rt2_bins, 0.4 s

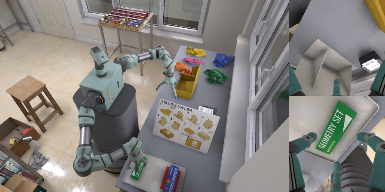R 398 -335 831, 0 0 -100, -100 0 0, 95, tips 0 -55 146, 48 28 146, -48 28 146. L 439 262 940, 10 -11 -99, 29 95 -8, 142, tips 0 102 133, 88 -51 134, -88 -51 134. Base. Camera 660 -761 2036, -27 61 -75, 93 37 -3

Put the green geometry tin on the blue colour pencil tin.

0 128 128 93 128 128 128 85 128 128 128 128 128 128 128 128 128 128 128 128 128 128 128 0 128 128 128 128 128 128 128 128 128 128 128 128
